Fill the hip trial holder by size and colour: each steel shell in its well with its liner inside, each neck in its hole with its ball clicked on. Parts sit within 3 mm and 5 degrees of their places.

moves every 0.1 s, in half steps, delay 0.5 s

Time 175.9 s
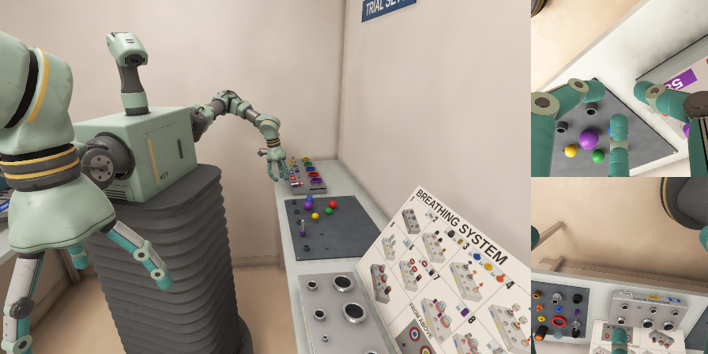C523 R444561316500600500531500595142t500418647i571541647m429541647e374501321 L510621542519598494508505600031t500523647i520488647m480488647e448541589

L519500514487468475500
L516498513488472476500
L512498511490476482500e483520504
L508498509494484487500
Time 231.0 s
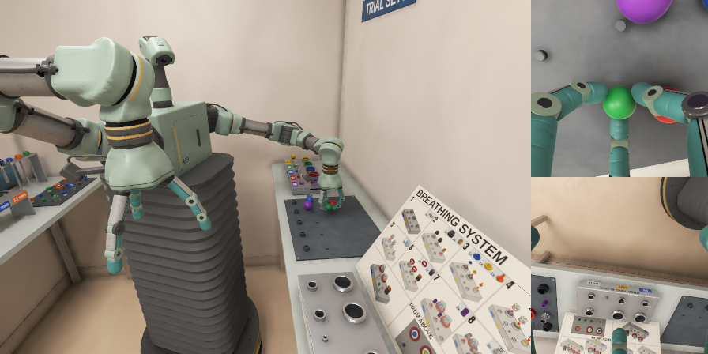C523 R450561348500600500531500595142t500418647i571541647m429541647e380501354 L555635495500600500478500598026t500521646i518490646m482490646e519575556

L475490629498516501500
L475496629501514502500
L475498629501514502500
L475498629500516500500
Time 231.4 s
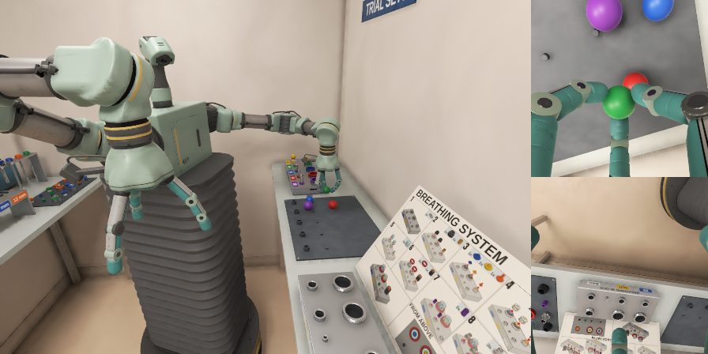C523 R450561348500600500531500595142t500418647i571541647m429541647e380501354 L553619505501600500486500599025t500520646i518490646m482490646e517565566

L473498630500516500500
L473498630500516500500
L475498629501514502500
L474498628500514500500
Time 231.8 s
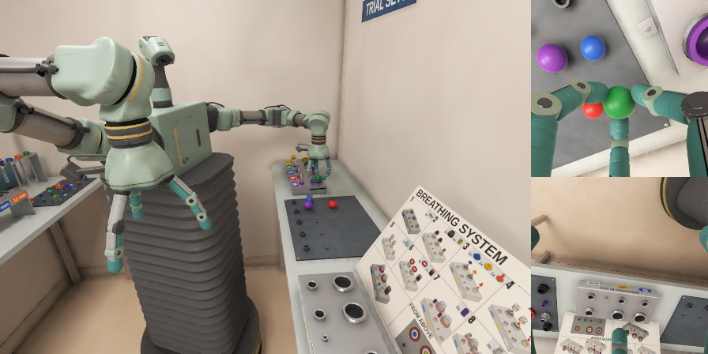C523 R450561348500600500531500595142t500418647i571541647m429541647e380501354 L548616528500600499496501600025t500520646i518490646m482490646e507561586

L474498628502516499500
L475498629502516499500
L475498629500516500500
L475498629500514500500
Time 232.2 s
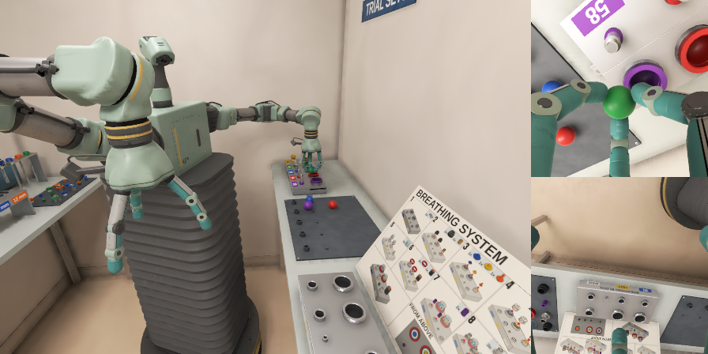C523 R450561348500600500531500595142t500418647i571541647m429541647e380501354 L544616551500600500506500600025t500520646i518490646m482490646e493558601

L474498628500514500500
L475502622502514499500
L476508614502514499500
L482514590502512499500
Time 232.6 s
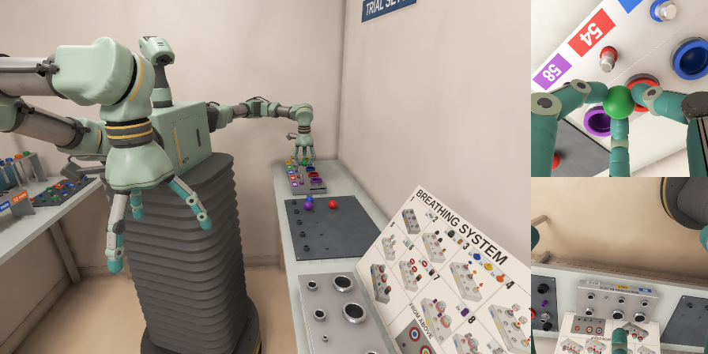C523 R450561348500600500531500595142t500418647i571541647m429541647e380501354 L539616575500600500516500599025t500520646i518490646m482490646e479553612

L486518563500510500500
L491514533
hold
hold
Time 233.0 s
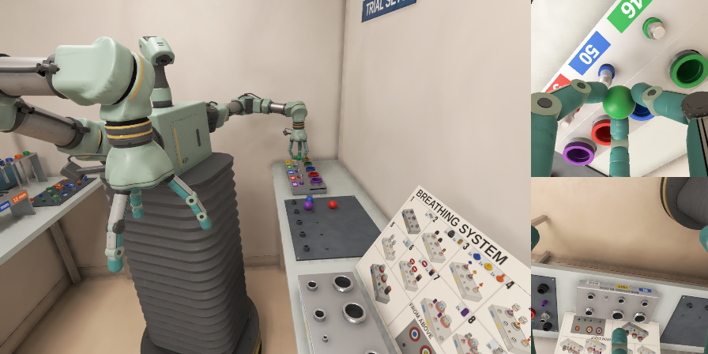C523 R450561349500600500531500595142t500418647i571541647m429541647e380501354 L535617598500600499525500597025t500520646i518490646m482490646e467549618

Li486506493m514506494
hold
hold
hold
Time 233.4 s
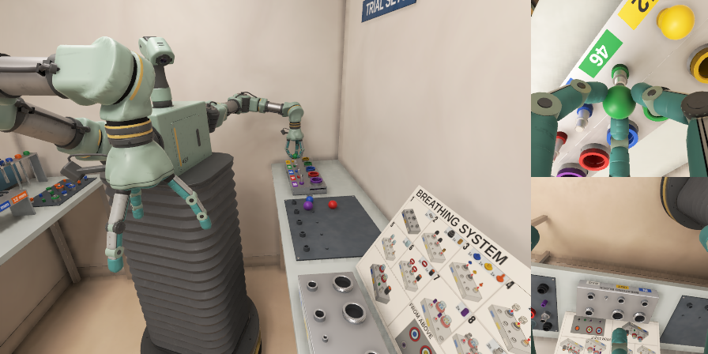C523 R450561349500600500531500595142t500418647i571541647m429541647e380501354 L532620611500600499531501595025t500520646i518490646m482490646e463548619

hold
L498496497
hold
hold
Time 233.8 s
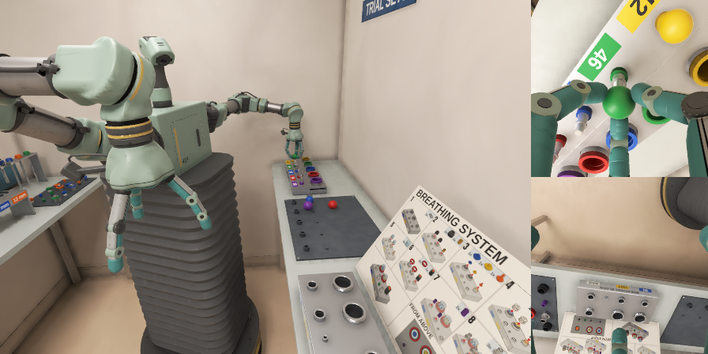C523 R450561349500600500531500595142t500418647i571541647m429541647e380501354 L532620612500600500531500595025t500520646i518490646m482489646e463548619

hold
L498504501
L497512502
L497516502
L497514499
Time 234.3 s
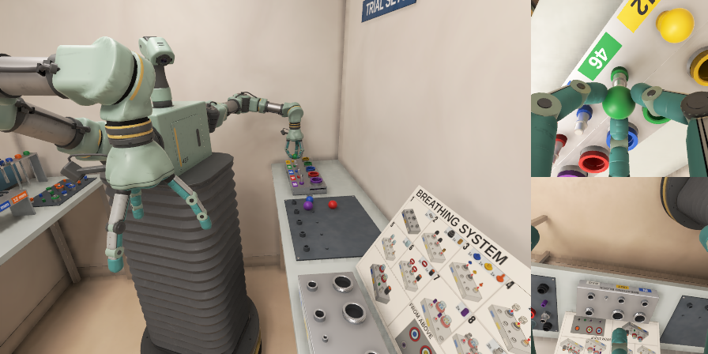C523 R450561349500600500531500595142t500418647i571541647m429541647e380501354 L532620611500600500531500595025t500520645i518489646m482489646e463548619

L499508498
hold
L497500499
hold
hold
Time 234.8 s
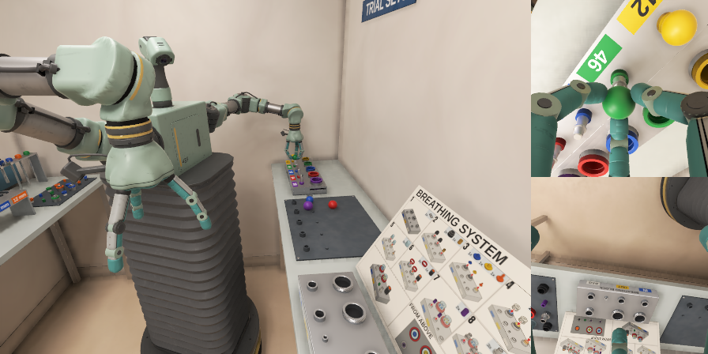C523 R450561349500600500531500595142t500418647i571541647m429541647e380501354 L532622612500600500531500595025t500520645i518489646m482489646e463548619

Lt500495498i493504497m507504497
L497500499500498500500t500501500i499500500m501500500
L497500499500496500500t500502500i501499500m499499500
Lt500503500i502499500m498499500
L498500501500496500500t500503500i503498500m497498500
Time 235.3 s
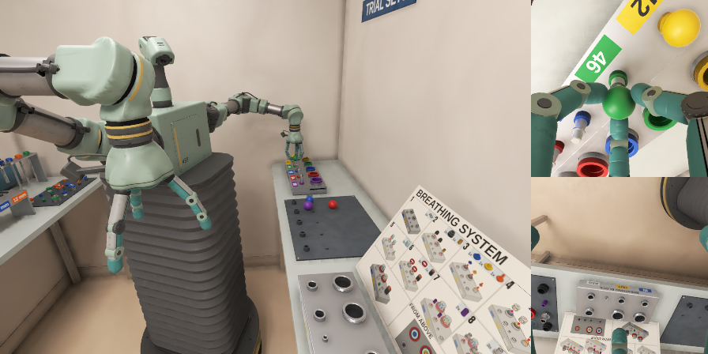C523 R450561349500600500531500595142t500418647i571541647m429541647e380501354 L532623612500600500531500595025t500520645i517489646m482489646e464548619

L500496500500496500500t500505500i505497500m496497500
L500482500m496498500
L500468500t500503500
L497458499t500502501
L497458499
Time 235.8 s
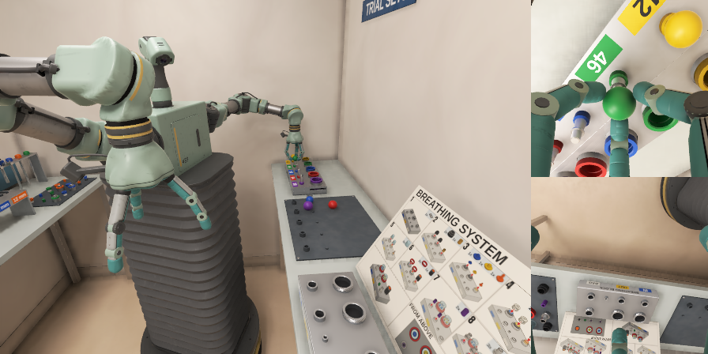C523 R450561349500600500531500595142t500418647i571541647m429541647e380501354 L532624612500600500529500596030t500523646i519488646m480488646e464548619

L497470499i501500500
hold
hold
hold
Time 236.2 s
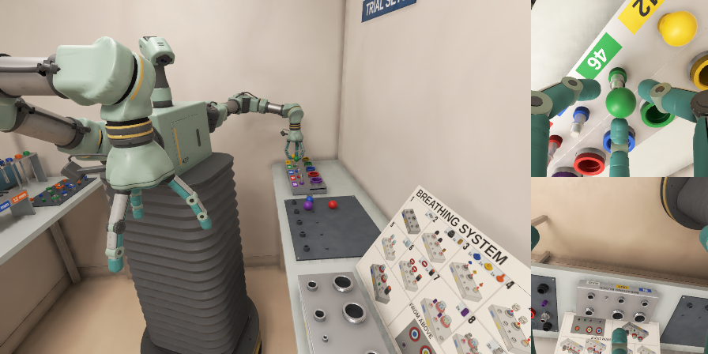C523 R450561349500600500531500595142t500418647i571541647m429541647e380501354 L533621612500600500527500596040t500527646i524486646m476486646e464548619

hold
hold
hold
hold
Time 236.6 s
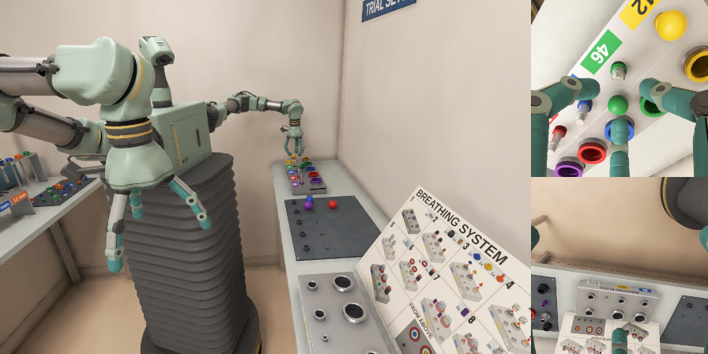C523 R450561349500600500531500595142t500418647i571541647m429541647e380501354 L532616612500600500528500596041t500529647i525486646m475486646e463547619

hold
hold
hold
hold
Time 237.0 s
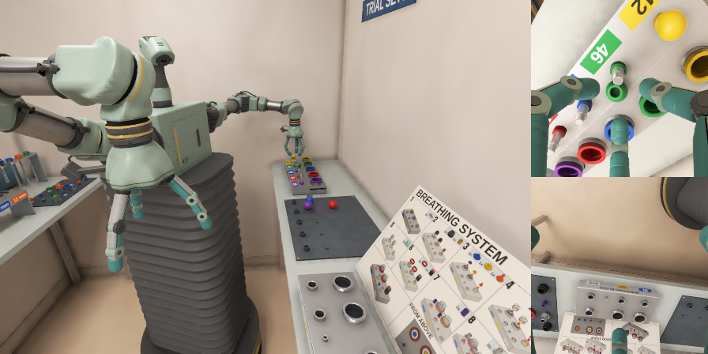C523 R450561349500600500531500595142t500418647i571541647m429541647e380501354 L533616612500600500528500596041t500529647i525486646m475486646e463547619

hold
hold
L509500492500492500500t500499500m501500500
L522502482500484500500t500495499i495503499m505503499
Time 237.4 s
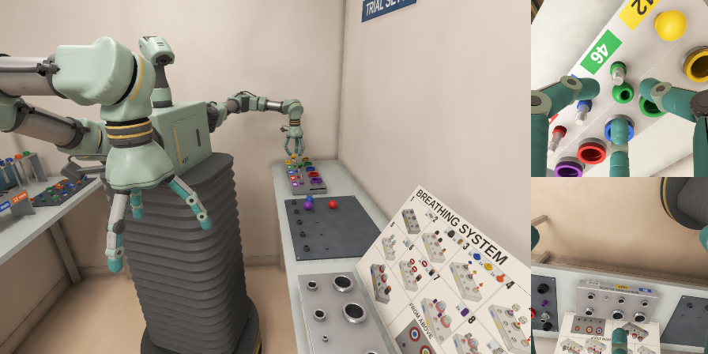C523 R450561349500600500531500595142t500418647i571541647m429541647e380501354 L533616612500600500528500596041t500529647i525486646m475486646e463547619

L530504477500478500500t500499500i499501500m501501500
L528504478500480500500t500496499i495503499m505503499
L517502486500486500500t500501501i501499501m499499501
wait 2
Lt500501500
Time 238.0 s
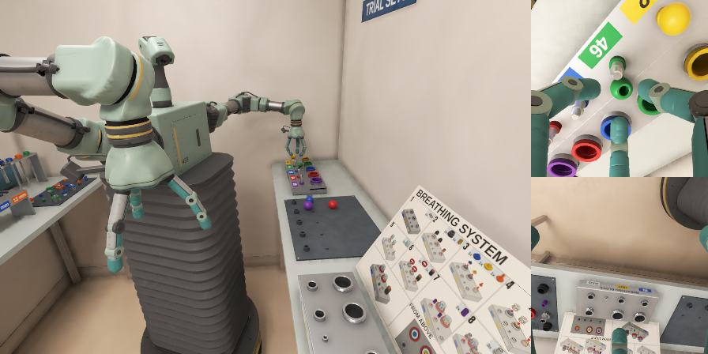C523 R450561349500600500531500595142t500418647i571541647m429541647e380501354 L535617610500600500522500598036t500526646i523487646m478487646e465548619

hold
L497502499
L497518499
L497536499
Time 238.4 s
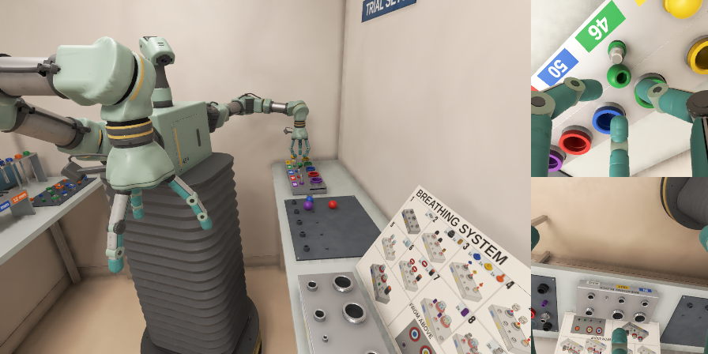C523 R450561349500600500531500595142t500418647i571541647m429541647e380501354 L538618608500600500514500599037t500526647i523487647m478487647e469550617

L497550499
L497554499
L497548499
L497538499
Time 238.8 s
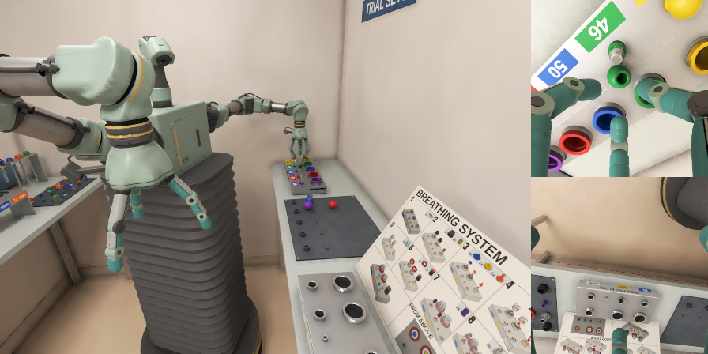C523 R450561349500600500531500595142t500418647i571541647m429541647e380501354 L538618608500600500514500599038t500527647i523486647m477487647e469550617

L497520499
L497508499
hold
hold
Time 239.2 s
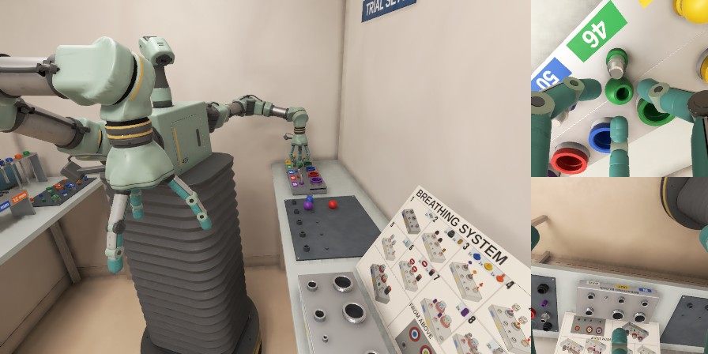C523 R450561349500600500531500595142t500418647i571541647m429541647e380501354 L538627608500600500514500599038t500527647i523486647m477487647e470551617

Lt500495500i496502500m504502500
Lt500494500i496503500m505503500
Lt500494500i495503500
Lt500494500i495503500m505503500
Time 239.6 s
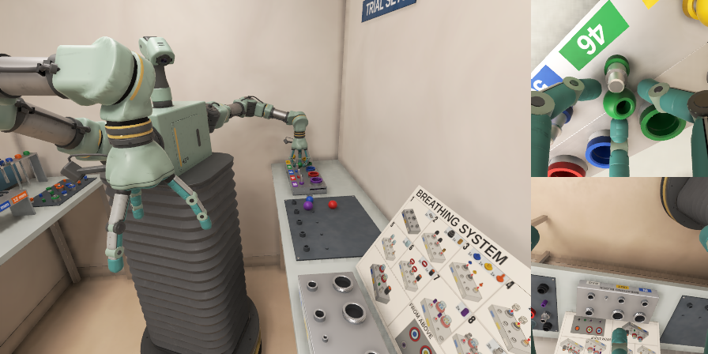C523 R450561349500600500531500595142t500418647i571541647m429541647e380501354 L538631608500600500514500599038t500527647i523486647m477487647e471552616

Lt500499499i499501499m501501499
Lt500495498i494503497m506504497
Lt500491496i489506494m512507494
Lt500488495i486508493m515509493
L497494499
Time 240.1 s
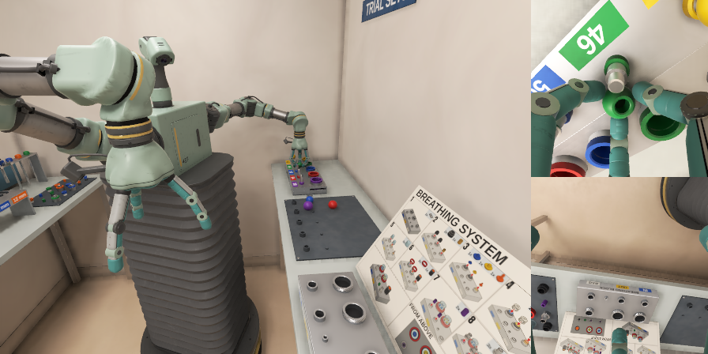C523 R450561349500600500531500595142t500418647i571541647m429541647e380501354 L538631608500600500514500599029t500522647i520489647m481489647e471552616

L498474497500502500500
L500452490500504500500m513508493
L506438459500508500500
L512436426500512500500
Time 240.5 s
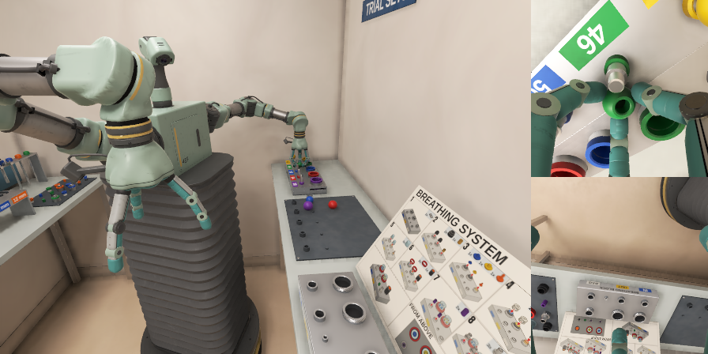C523 R450561349500600500531500595142t500418647i571541647m429541647e380501354 L538631608500600500514500599026t500520647i518489646m482489647e471552616

L516452397500512500500
L520470384500512500500e547512477
L521488379500512500500e557516470
L521494376500514500500e564516463
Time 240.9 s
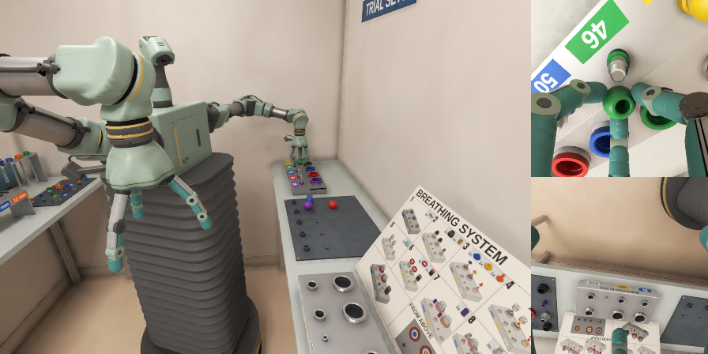C523 R450561349500600500531500595142t500418647i571541647m429541647e380501354 L538627606500600500516500599025t500520647i518490646m482489646e470552616

L521498376500514500500e571516455
L521496376500514500500e569516452
L519496377500512500500e572518445
L519498377500512500500
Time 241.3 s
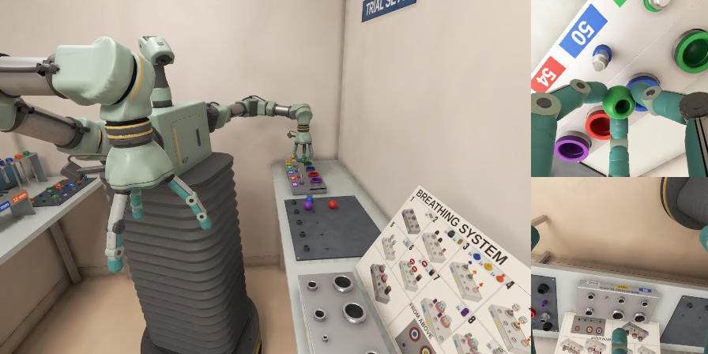C523 R450561348500600500531500595142t500418647i571541647m429541647e380501354 L542619588500600500523500597025t500520647i518490646m482489646e475553614

L521498376500514500500
L521496376499514498500
L521496376499512498500
L519498377498512501500
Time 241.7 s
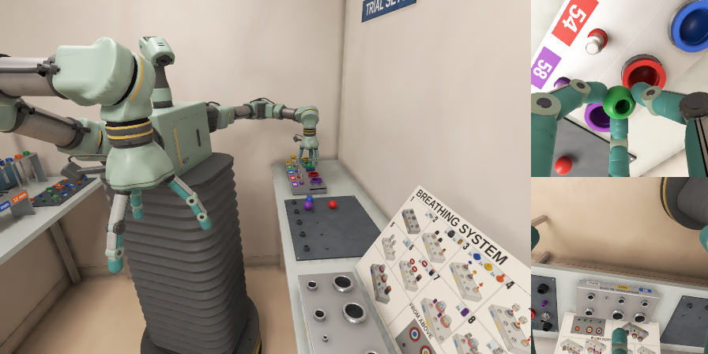C523 R450561349500600500531500595142t500418647i571541647m429541647e380501354 L546619566500600500531500595025t500520647i518490646m482489646e486555607

L519498377498512501500
L521498379500514500500
L521498379499514498500
L521498379499514498500
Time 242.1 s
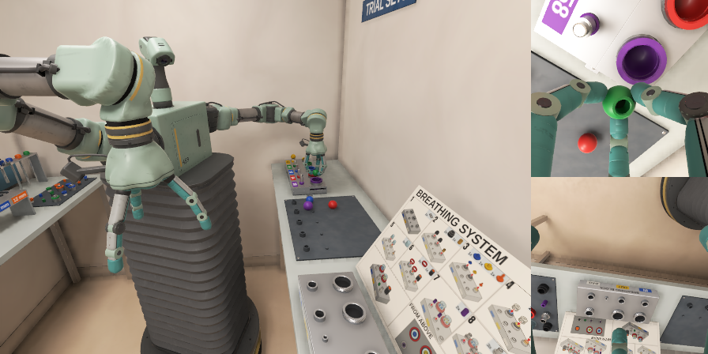C523 R450561348500600500531500595142t500418647i571541647m429541647e380501354 L550619543500600500539500592025t500520647i518490646m482489646e500558596

L522498378499512498500
L521500379499512498500t500489495i487507494m513509493
L519512380500512500500
L519528387500514500500
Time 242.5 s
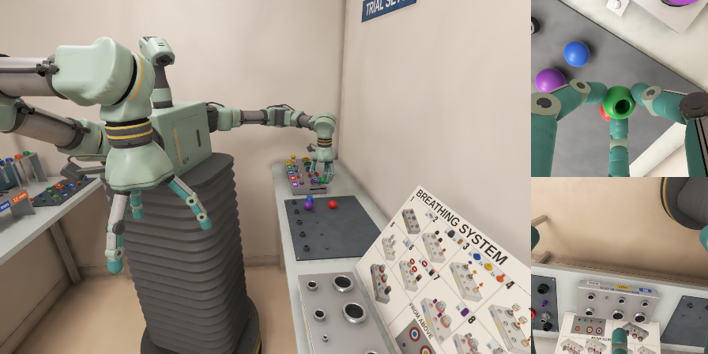C523 R450561348500600500531500595142t500418647i571541647m429541647e380501354 L554619521499600500546500589025t500520647i518490646m482489646e511560580

L516554407499512498500
L511572432499512498500
L505576462499510498500
L501562484499508498500
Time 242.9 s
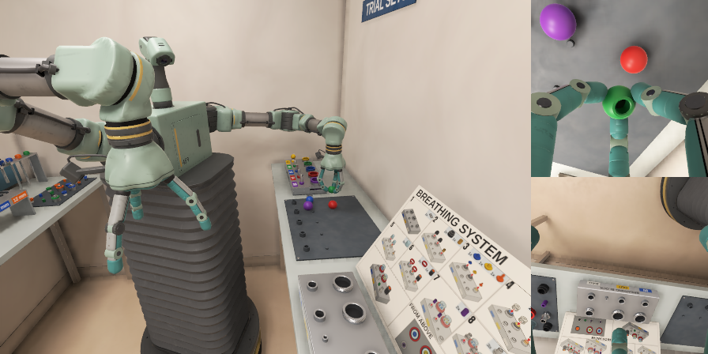C523 R450561348500600500531500595142t500418647i571541647m429541647e380501354 L559619498500600500553500585025t500520647i518490646m482489646e520561561

L499548498
L498536501
L499520503
hold
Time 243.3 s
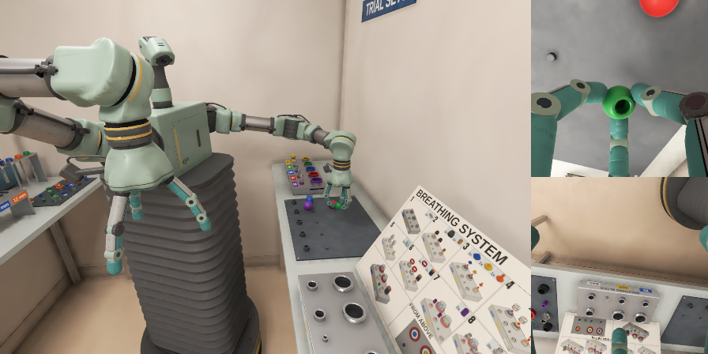C523 R450561348500600500531500595142t500418647i571541647m429541647e380501354 L562630481500600500560500580025t500520646i518489646m482489646e523566542

hold
hold
hold
hold
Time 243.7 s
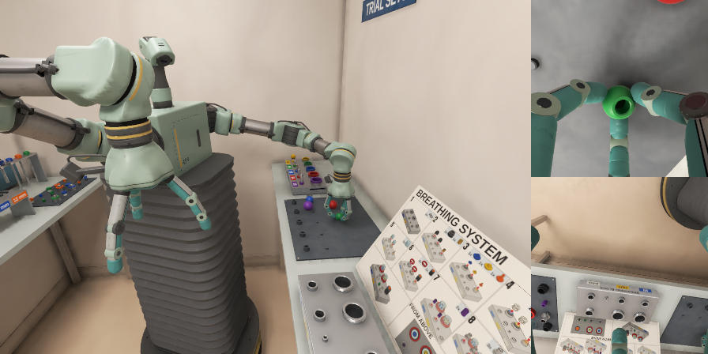C523 R450561348500600500531500595142t500418647i571541647m429541647e380501354 L562639480500600500562500579025t500520646i518489646m482489646e522572539

hold
L498496504
L499496506
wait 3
Lt500491496i491505496m509507495
Lt500497499i497502499m503503499
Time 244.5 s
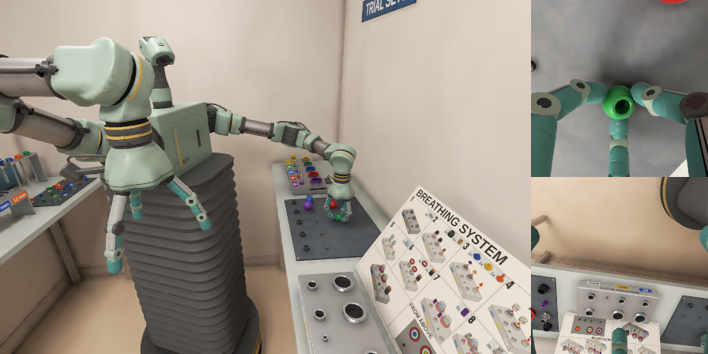C523 R450561348500600500531500595142t500418647i571541647m429541647e380501354 L562639480500600500562500579025t500520646i518489646m482489646e522572539

Lt500501500i501500500m499500500
Lt500502500i502499500m499499500
Lt500503500i503498500m498498500
Lt500504500i503498500m497498500
Lt500504500i503498500m496498500
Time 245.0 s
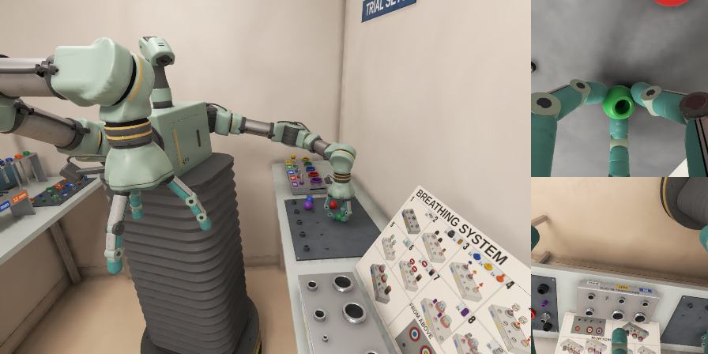C523 R450561348500600500531500595142t500418647i571541647m429541647e380501354 L562639481500600500562500579026t500520646i518489646m482489646e522572539

hold
hold
hold
L498496501
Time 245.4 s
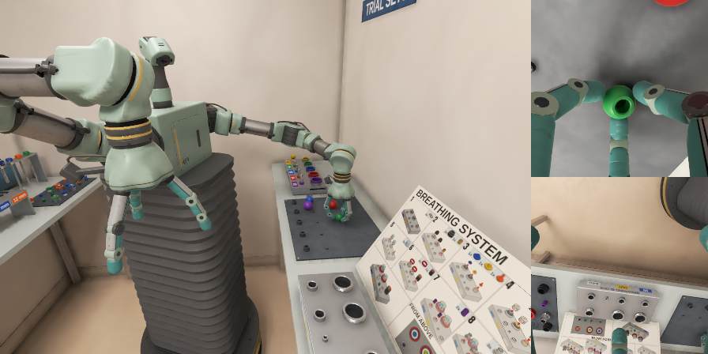C523 R450561348500600500531500595142t500418647i571541647m429541647e380501354 L562639481500600500562500579031t500523647i520488646m480488647e522572539

L498484501
L498468501
L498450504
L498440504
L498440504
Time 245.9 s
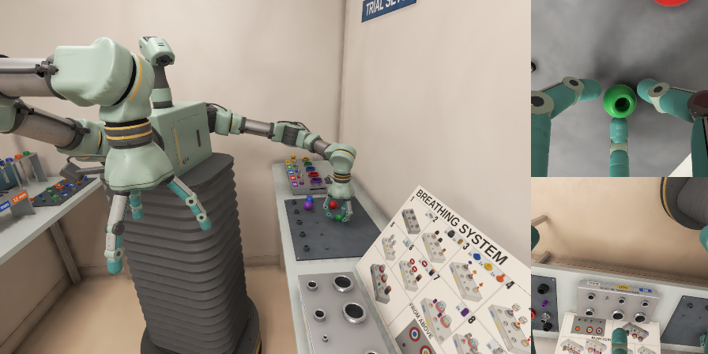C523 R450561348500600500531500595142t500418647i571541647m429541647e380501354 L562639481500600500562500579038t500527647i523486646m477486647e522572539

L498450501
L498468501
hold
hold
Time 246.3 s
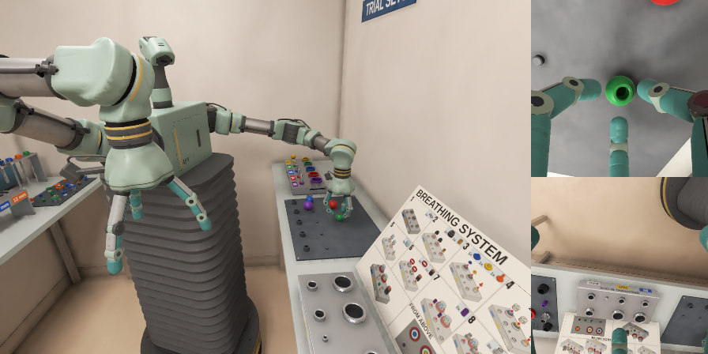C523 R450561348500600500531500595142t500418647i571541647m429541647e380501354 L562633481500600500562500579038t500527647i523486646m476486647e523570540

hold
Lt500505500m501501500
Lt500506500
Lt500506500
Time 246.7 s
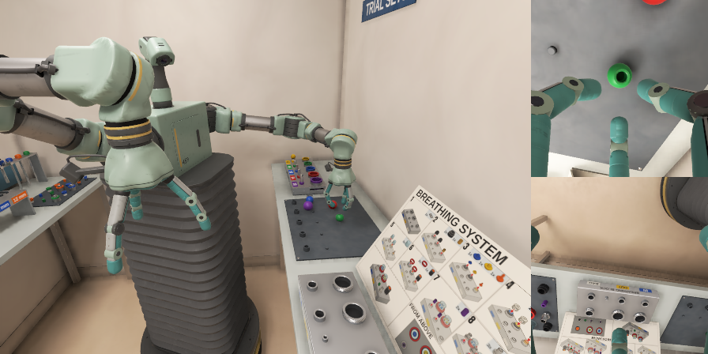C523 R450561348500600500531500595142t500418647i571541647m429541647e380501354 L562625480500600500562500579038t500527647i523486646m476486647e524564541

hold
hold
hold
hold
hold
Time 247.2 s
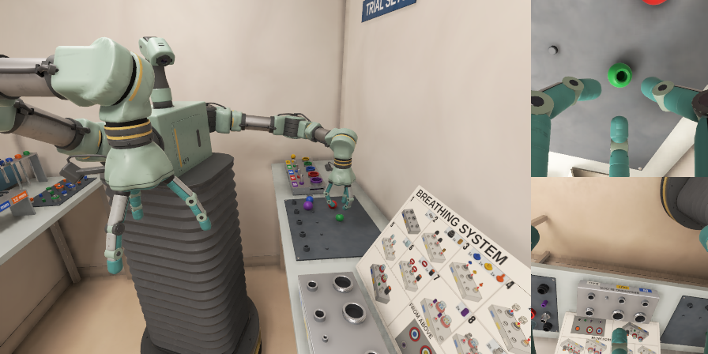C523 R450561348500600500531500595142t500418647i571541647m429541647e380501354 L562625480500600500562500579041t500532647i523486646m477487647e524564541

hold
L497520502500488500500
L497542502500478500500
L497560502500474500500
L499562503500476500500
L499554503
L499542506
L506520515
L511504526
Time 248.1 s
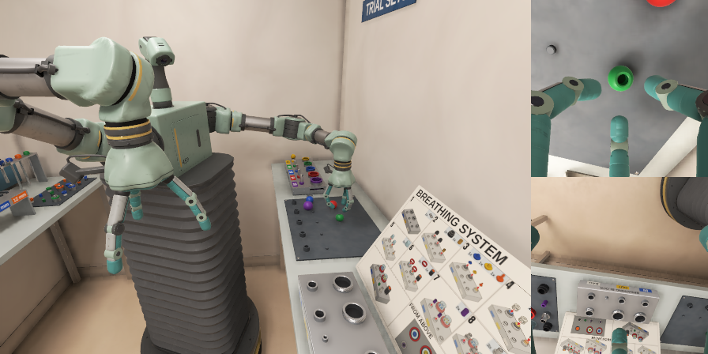C523 R450561348500600500531500595142t500418647i571541647m429541647e380501354 L562629480500600500557500582042t500534647i523486646m477487647e524566540

L517494535
L519492538
L519492538
L517492539
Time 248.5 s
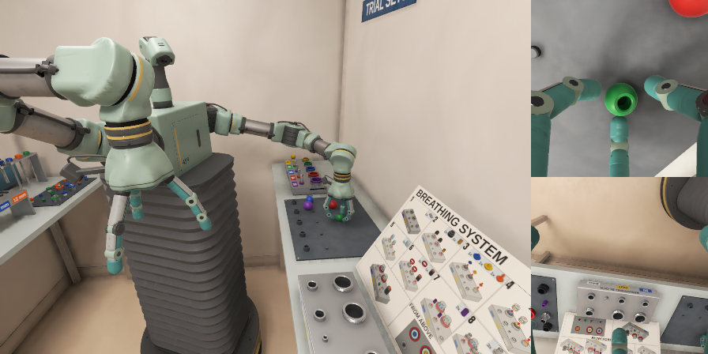C523 R450561348500600500531500595142t500418647i571541647m429541647e380501354 L562639481500600500548500588042t500534647i523486646m477487647e522573539

L516492537
L516490537
L518490536
L517492535
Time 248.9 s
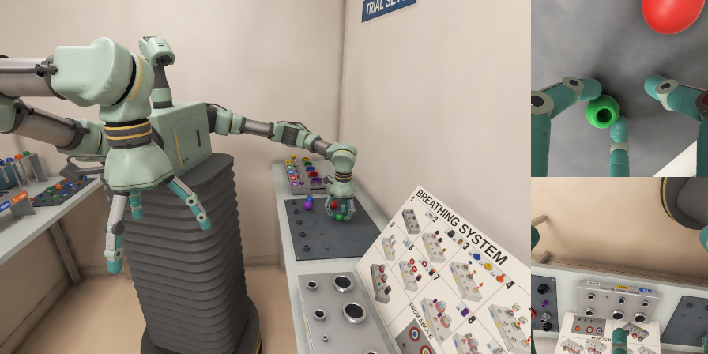C523 R450561348500600500531500595142t500418647i571541647m429541647e380501354 L565640485500600500548500588042t500534647i523486646m477487647e522573542

hold
L499494506
L495482496
L496466498
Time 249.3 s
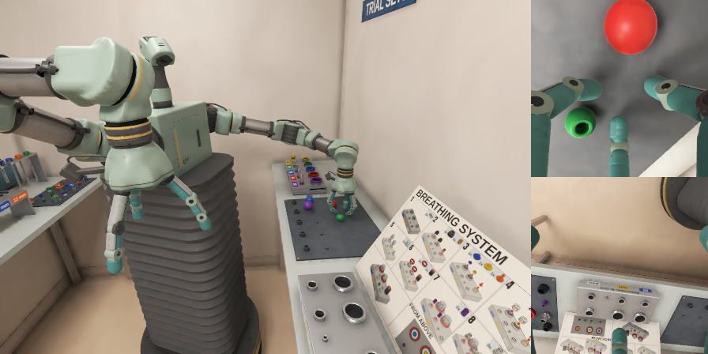C523 R450561348500600500531500595142t500418647i571541647m429541647e380501354 L568639492500600500548500588042t500534647i523486646m477487647e522572545

L499446506
L502434510
L502446510
hold
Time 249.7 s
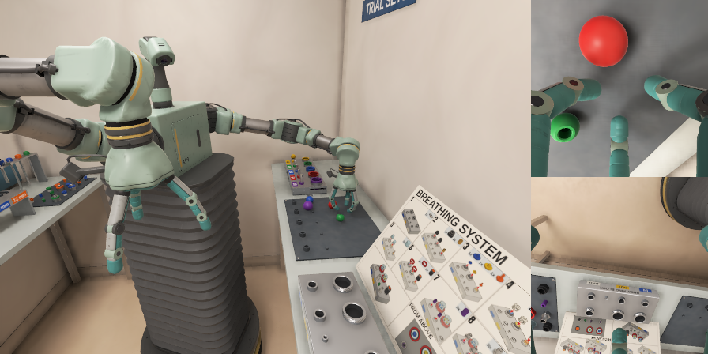C523 R450561348500600500531500595142t500418647i571541647m429541647e380501354 L570638496500600500548500588042t500534647i523486646m477487647e522571547

hold
hold
hold
hold
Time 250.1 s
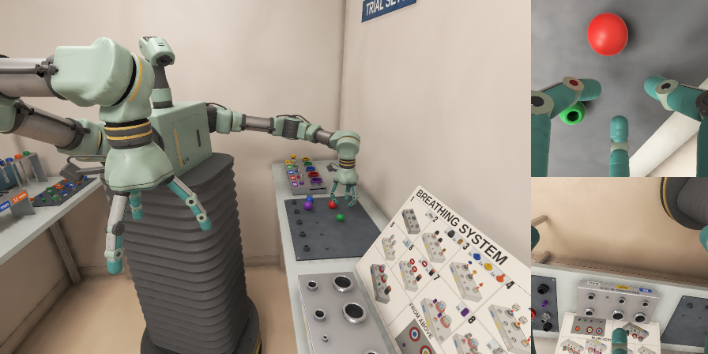C523 R450561348500600500531500595142t500418647i571541647m429541647e380501354 L570630496500600500548500588042t500534647i523486646m477487647e522566548

hold
hold
hold
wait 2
Li496502500m503502500
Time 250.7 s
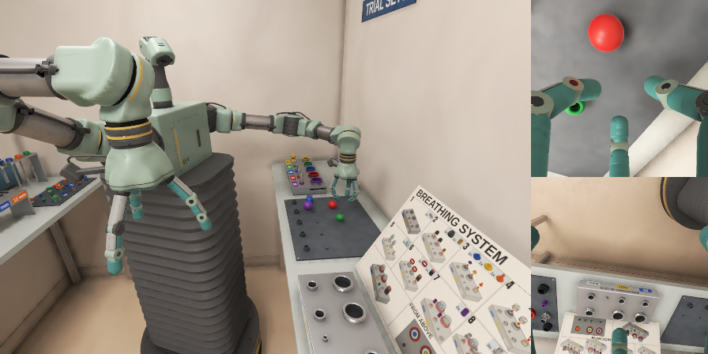C523 R450561348500600500531500595142t500418647i571541647m429541647e380501354 L571627496500600500548500588042t500534647i523486646m477487647e523564549

hold
hold
Li499501500
hold
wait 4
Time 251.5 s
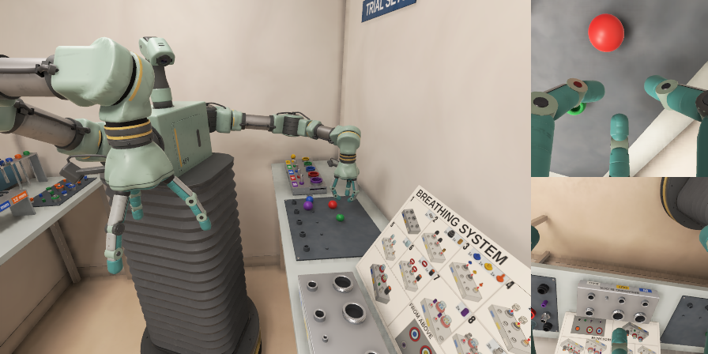C523 R450561348500600500531500595142t500418647i571541647m429541647e380501354 L571627496500600500548500588037t500534647i520489646m480489647e523564549

L489498484
L477498460
L462500431
L456506419
L458518429
L473530453
L485544479
L494552495
L497550502
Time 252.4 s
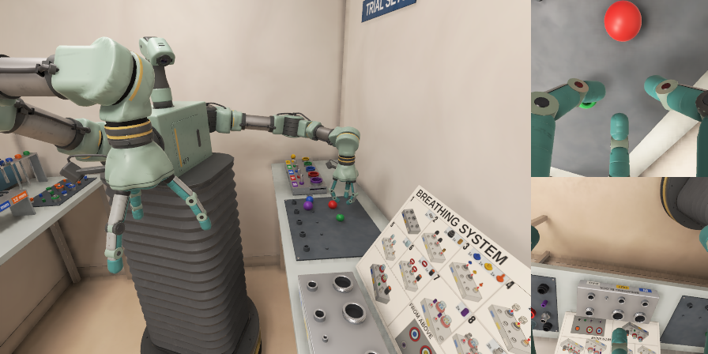C523 R450561348500600500531500595142t500418647i571541647m429541647e380501354 L568627490500600500548500588037t500534647i520489646m480489647e523565546

L499540506
L501522509
L507508517
L513500525
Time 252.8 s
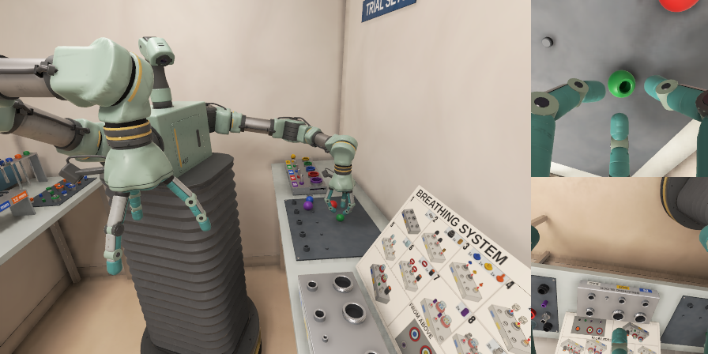C523 R450561348500600500531500595142t500418647i571541647m429541647e380501354 L562632480500600500548500588037t500534647i520489646m480489647e523568539

L514498531
L517498535
L518496536
L517496535
